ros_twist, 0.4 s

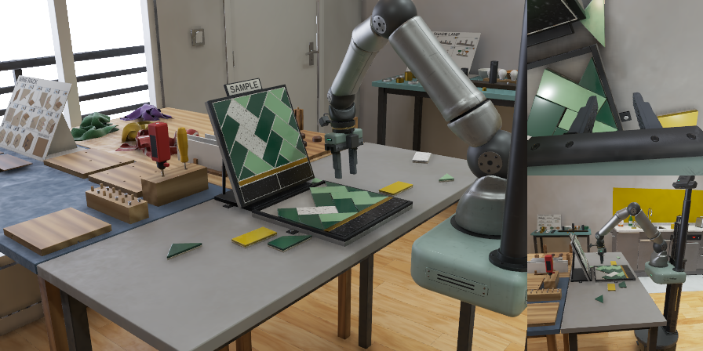R 507 -118 57, -9 1 -100, -18 -98 0, 50. Base. Camera -406 1235 581, 64 -70 -31, -74 -67 -3

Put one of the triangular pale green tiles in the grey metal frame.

twist: {linear: {x: -0.148, y: -0.200, z: 0.000}, angular: {x: -0.03, y: -0.07, z: -0.98}}
gripper: {position: 0.050}
cmd_vel: {linear: {x: 0.000, y: 0.000}, angular: {z: 0.000}}
